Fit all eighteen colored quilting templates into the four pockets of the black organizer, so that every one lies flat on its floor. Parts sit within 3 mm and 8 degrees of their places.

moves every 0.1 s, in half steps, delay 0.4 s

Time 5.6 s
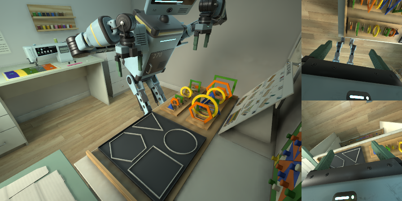C531 R475557416501600500573499568110e407531441 L574539473501600500427501432110e619497534

hold
B500499500
B500497500
B500494501
B500491501
B500488502
B501486502
B501483502
B501480502
B500477503
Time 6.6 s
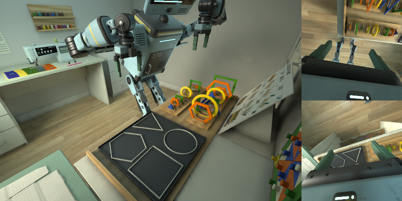C531 R474557415501600500573499569110e405531440 L572539471501600500427501431110e617497533

B500475504
B501473504
B501471504
B501469504
B501467504
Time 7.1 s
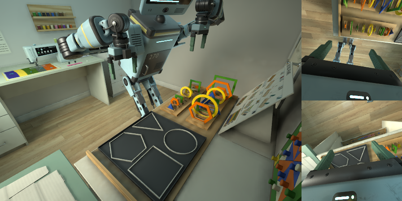C531 R468557408501600500572500569110e400531432 L566539465501600500428501431110e610497527

B501465504
B501464505
B501463505
B501462505
B501461505
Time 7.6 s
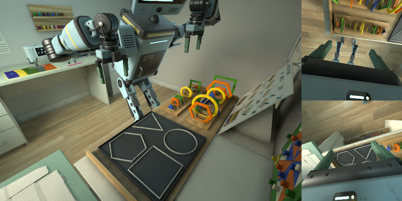C531 R459557396501600500571499570110e390531419 L556539455501600500429501430110e599497517

B501460505
B501460505
B501460505
B501460506
B501461506
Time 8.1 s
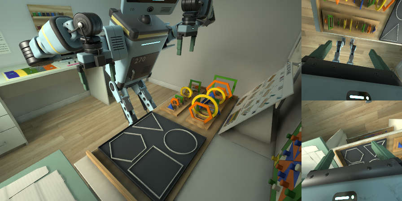C531 R448557381501600500570499572110e378531402 L543539441501600500430501428110e585497505

B501462505
B501462505
B502463505
B501464505
B501465504
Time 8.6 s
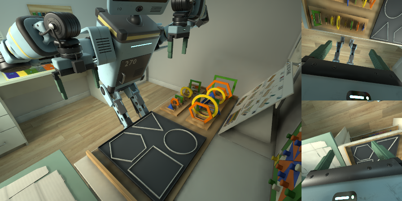C531 R436557364501600500568499573110e366531385 L530539427501600500432501427110e571497491

B501467504
B501469504
B501471504
B501473504
B501475503
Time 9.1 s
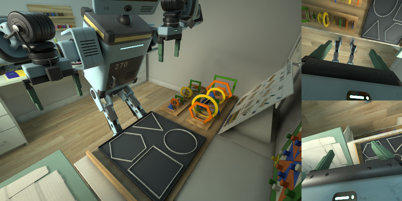C531 R425557349501600500567499574110e355531368 L518539413501600500433501426110e558497478

B500478503
B500480503
B500483502
B501485502
B501488501
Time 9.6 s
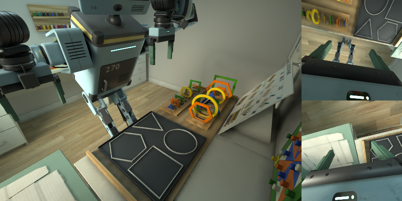C531 R417557337501600500566499575110e347531355 L509539402501600500434501425110e548497468

B500491501
B500494501
hold
hold
hold
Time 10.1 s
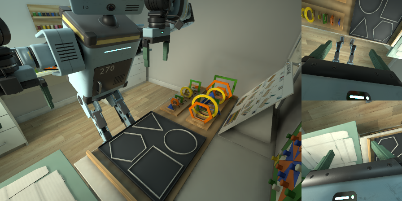C531 R413557330501600500565499576110e342531347 L504539396501600500435501424110e543497462

hold
hold
hold
hold
hold
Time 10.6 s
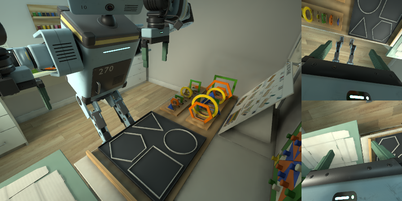C531 R412557329501600500565499576110e341531346 L504539395501600500435501424110e542497461

hold
R502500498
R504502496498502498500
R506504494498502494500
R508504494496504492500
R512504490494504492500
R516504488494504490500
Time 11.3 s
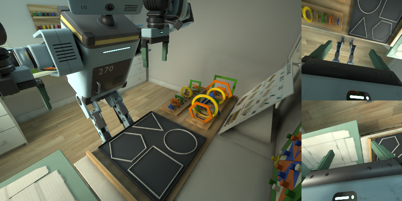C531 R412557328501600500565499576110e341530346 L504539395501600500435501424110e542497461

R518504487494506488500
R521506483492506486500e498510502 Le500500500
R523506481492506484500e496512502
R527504479491508482500e494510504
R529504479491508482500e496512506 Le500502498
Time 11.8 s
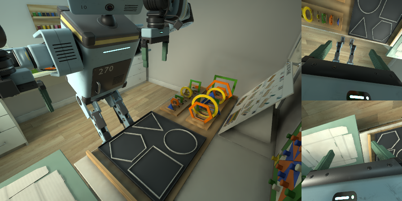C531 R415558326508600496568498574110e340531347 L504539395501600500435501424110e542497461

R531502477489506480500e496514506
R535500473489506476500e496514508
R537502473489508474500e496518508
R539496471487508472500e494516508
R541494471487506472500e498520506
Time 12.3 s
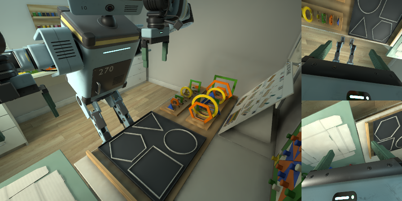C531 R421560321522597488572493569110e339534348 L504539395501600500435501424110e542498461

R543492473487504470500e498524506
R547486473485504468500e496524506
R549484477485502466500e502526504
R551478479485502466500e502530502
R553472481485500464500e502530502
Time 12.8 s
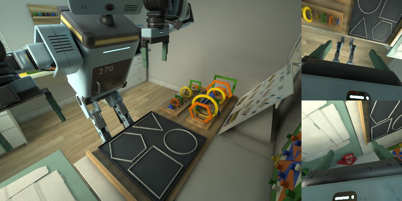C531 R431559313543587475573483566110e338538349 L504539395501600500435501424110e542498461

R554470488485498462500e504530502
R556464492483496460500e510532500
R556458498483494460500e512532498
R556452504481490459500e516534496
R556442506471488461500e518534495
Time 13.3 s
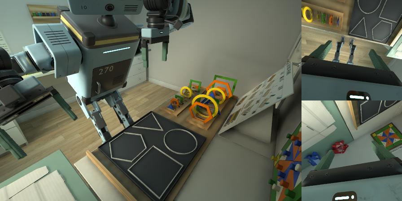C531 R445554307566565463567470568110e339545350 L504540395501600500435501424110e542498461

R550432507459488463500e522530493
R544424509445488468500e522528491
R536422513437490476500e524526489
R529422521431492480500e524520489
R527426531428492482500e524516489
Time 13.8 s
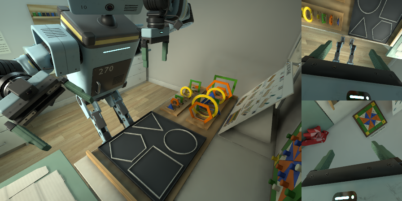C531 R460542306587529460549462579110e342553349 L504539395501600500435501424110e542498461

R527432543428492484500e524514487
R525436553426492486500e526512487
R524444565424492488500e526510487
R524452575424490488500e526506485
R524464585424490490500
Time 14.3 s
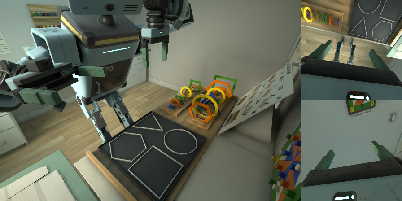C531 R469521311593486465536505593110e349559346 L504539395501600500435501424110e542498461

R521474589424490490500
R521486593424488492500
R521500595424488494500e529496483
R519512593424488494500e530502485
R517524591424488494500e530500485
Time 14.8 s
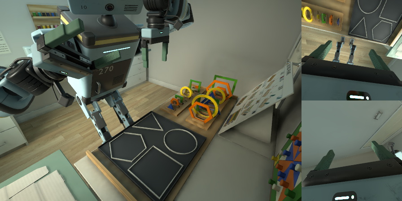C531 R476508329592460493532562571110e356561342 L504540395501600500435501424110e542498461

R518532585424490496500e528494485
R518542577426490498500
R516552568428490498500
R514560558428490498500e526492487
R515562546430490500500e528492487
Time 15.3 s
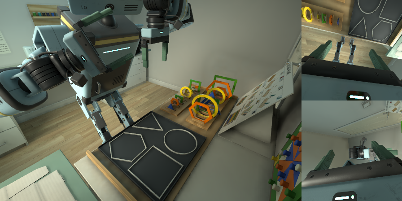C531 R482508354588464532532593517110e364561337 L504539395501600500435501424110e542498461

R515564534432492502500e526488487
R513566524434494502500
R512566514436494502500
R512562504438494502500
R512558496440496504500
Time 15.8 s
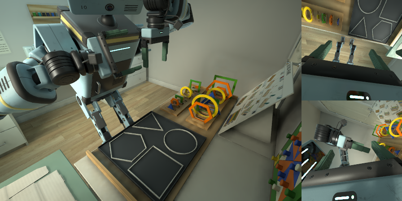C531 R486523372583493555535584458110e371558333 L504539395501600500435501424110e542498461

R512554488442498504500
R511550482446498504500e518480491
R509544476450498505500e514478490
R509538470452500505500e514480492
R507532468454500505500e516484494
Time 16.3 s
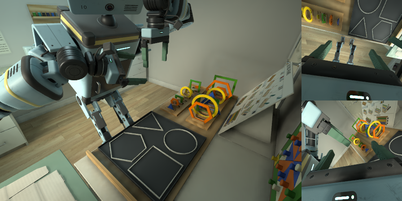C531 R490540375580529553536547419110e377554330 L504539395501600500435501424110e542498461

R507526468458500505500e510484492
R507522468462502503500e512486494
R505518468466502503500e510488496
R503514470468502503500e512488498
R505510472472502503500e508488496
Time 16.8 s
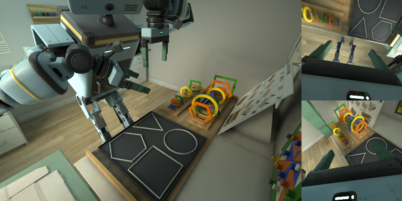C531 R492551368578553534536506407110e381549328 L504539395501600500435501424110e542497461

R505508474476502503500e508488496
R503504476478502501500
R501502480482502501500
R500500486486502502500
R500502488490502502500
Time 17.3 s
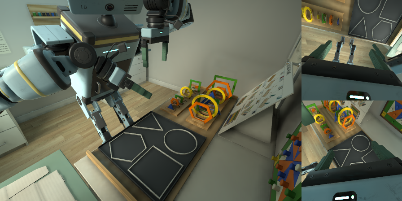C531 R494556360576564514535478409110e384546327 L504539395501600500435501424110e542498461

R500502492494500502500
hold
R500500500498500500500
R500500500
hold
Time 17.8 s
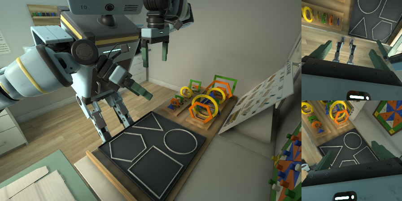C531 R494556355575566503534465413110e385545327 L504539395501600500435501424110e542498461

hold
L512506498500500500460
L530516497500500500460
L558530494500500500460
L582540492500500500460
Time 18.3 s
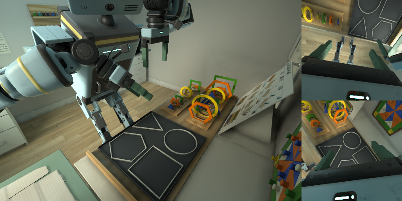C531 R494557354575566502535463414110e386544327 L504539395501600500435501424110e542498461

L594546493500500500460e527532523
L598548493500500500460e523528521
L598548493500500498469
L598548493
L600550493
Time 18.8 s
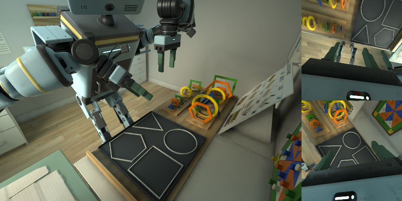C531 R494557354575566502535463414110e386544327 L517546393500600500435500424059e546503464

L600550493
L594546495
L586542494
L566532496e500514490
L542520497
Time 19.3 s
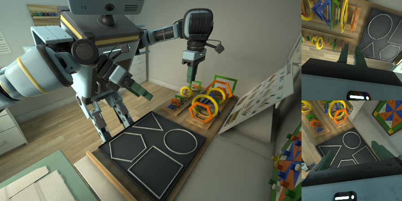C531 R494557354575566502535463414110e386544327 L544559391500600500435501424021e551512468

L518506497
hold
L500500500
hold
L500502500
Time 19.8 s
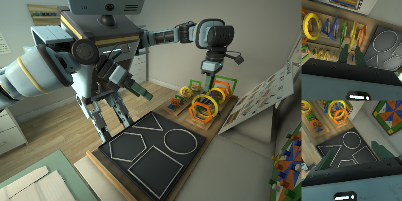C531 R494557354575566502535463414110e386544327 L562568390500600500435500424021e552518467

L498508500
L498518498
L500526498
L500530498
L500530500
L500528500
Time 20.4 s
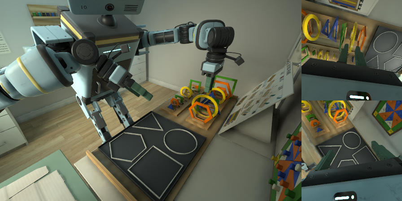C531 R494557354575566502535463414110e386544327 L562569390501600500435501424021e552518466

L500524500
L500518500
hold
hold
L500500500500502500480
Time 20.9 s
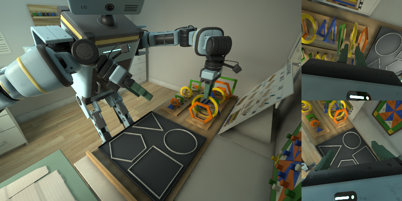C531 R494557354575566502535463414110e386544327 L562577389501600500435501424021e553522466

hold
hold
hold
hold
hold
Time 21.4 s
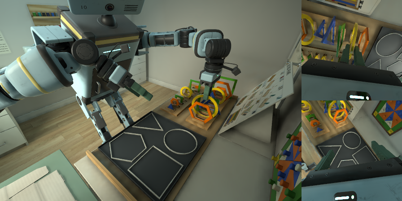C531 R494557354575566502535463414110e386544327 L562578389501600500434500425007e553524466

R508500512502508496460 L500494500
R517504527506516492500 L500484500500498500500
R529508547510528486500e550524499 L498468500500494500500
R540510563513538480500e584538504 L492456500502486502500
R546510575513544474500 L480454501508470502500
R546508575515546474500 L472464503512456500500e485470480
R538504561515540478500 L470476501512458500500
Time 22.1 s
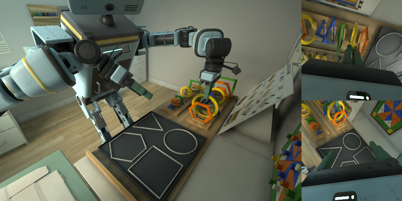C531 R496557357576564499528464411093e388546327 L562577389501600500434501425006e553523466

R529504545511530482500 L476486501510464500500
R523506537508526486500e577522534 L478492501508466500500
R521506539508524488500e578460516 L478490501508466500500
R523508545508526488500e590396507 L476490501508464502500
R527510545508528486500e601382523 L474488501510462502500
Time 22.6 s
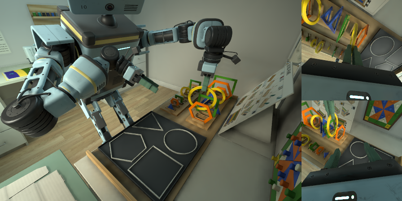C531 R507560375583550475487474404070e417560332 L557567390499600507458506409006e550516463

R527510545508530484500e603416549 L472488503510460502500
R531512549510534484500e604456573 L466486503512450500500
R536514557515538482500e605460591 L460482501514440500500
R533514547512532484500e584448582 L456482501516434502500
R523510527506520488500e548452553 L454480501516434502500
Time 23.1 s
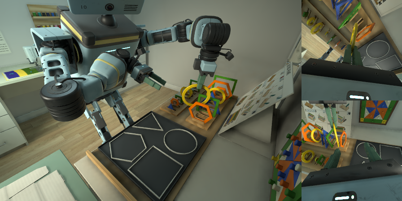C531 R514562386581541458461484409070e441546339 L550565390494599514490514401006e547515459

R512506508504510494500e521474527 L454482499516436502500
R504502502 L456484499516438500500
L468486499514450500500
L478488499508468500500
L488494500504484502500
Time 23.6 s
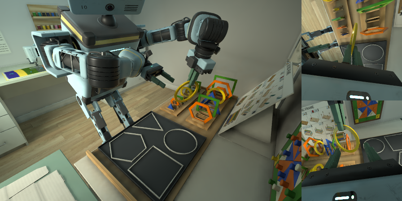C531 R522564398572534440436499423070e463533358 L540560391483596521542527413006e545513456

hold
L500502500500498500500
hold
hold
R510504488498500500500e498482498
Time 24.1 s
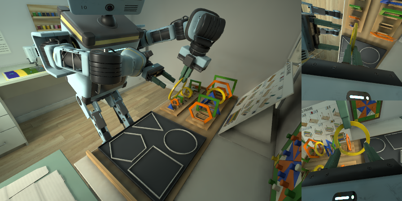C531 R522565399571534439435501424070e464532359 L532557391474594522571534438006e544512455

R523510477e496468496
R533512469498500500500e494462494
R535514467498500502500e496466500
R529510473e498470504 L500498500
R518508485500500500516e500478504
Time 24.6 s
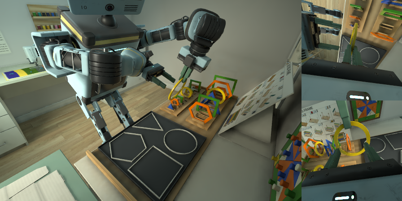C531 R523565398571534439435500424070e464531359 L532557391474594522571534439006e544512456

R508506494e502486504
Re502488504 Le498494498
R498500498
hold
hold
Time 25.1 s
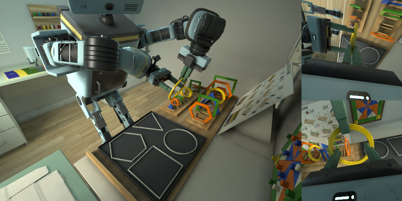C531 R531568391571533438435499424071e463522359 L532557391474594522571534439006e544512456

hold
hold
hold
L502500502502500500514
hold
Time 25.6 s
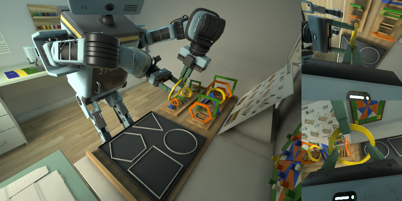C531 R531568391572533438435499424082e463520360 L532557391474594522572534439006e544511456

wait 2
R500502500502500502500 L500496498500502500500
R498508498502500504500e500490502 L504488498
R498520490508500508500e494484496 L518484503498508500500
R499530478515500518500e483482481 L536484515494520500500
R499538462523502529500 L557494528490536500500
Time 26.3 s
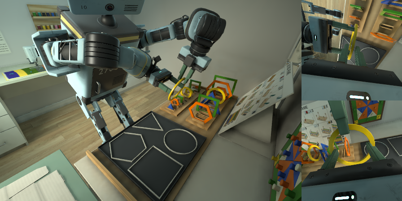C531 R531568390571533438435499424082e463521360 L532557391474594522572535439020e544511456

R499542454529500535500 L575510542488550498500
R499544450533500539500 L585522550486558498500
R499542448533500539500 L586526554486562498500
R499542448533500539500 L586528556486562500500
R497542450533500539500 L586526554484562500500e532512567
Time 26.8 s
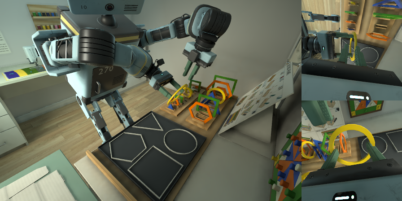C531 R531574386566549442435499424082e460518356 L539554394477595522561532427020e545510458

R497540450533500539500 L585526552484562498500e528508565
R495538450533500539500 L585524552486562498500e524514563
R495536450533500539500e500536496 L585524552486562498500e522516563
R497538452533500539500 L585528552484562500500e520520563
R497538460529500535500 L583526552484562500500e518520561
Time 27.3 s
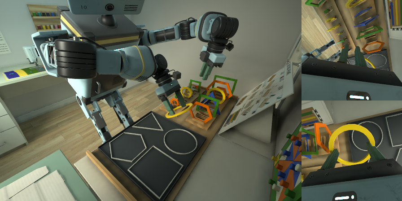C531 R530586372541584464435499424082e450523345 L563561408490598518512519403020e555514474

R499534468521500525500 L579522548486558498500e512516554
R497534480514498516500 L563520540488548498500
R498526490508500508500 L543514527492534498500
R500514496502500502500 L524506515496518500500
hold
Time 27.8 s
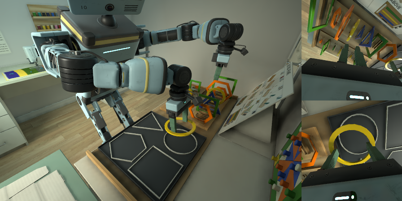C531 R529596359509599493435500424082e451531345 L585567422498600506457505410020e560518491

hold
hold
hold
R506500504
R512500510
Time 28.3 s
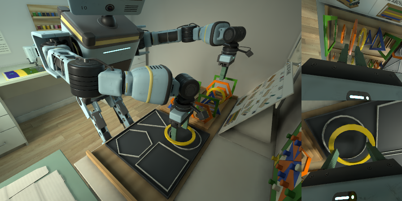C531 R529602356501600500436500423082e453536347 L596570428500600500434500425020e561521497

R519500519
R525500525
R521500521500498500500
R516500514
hold
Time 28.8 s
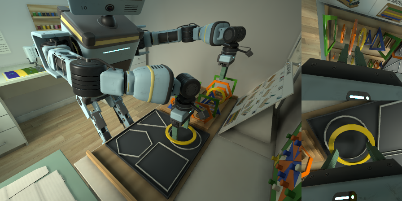C531 R531602357501600500435500424082e454536348 L596570428500600500434500424020e561521497

R502500502
hold
hold
R500504490 L502510500
R501510482500502500500 L502520498
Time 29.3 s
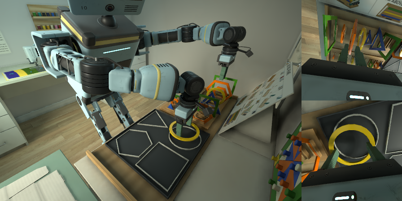C531 R535602361501600500436500423082e459537353 L596570428500600500435500424020e561521497

R501516478 L500528498
R503514480498502498500 L500530500
R500510488 L500526500
R500508496 L500518500500502500480
R500508500 L500510500
R500510500 L500504500500500500500
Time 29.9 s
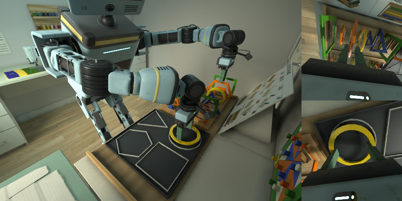C531 R535605358501600500435500424082e459538353 L596575428500600500434500424020e562523497

R500508500 L500500500
R500506500
hold
hold
L500492500
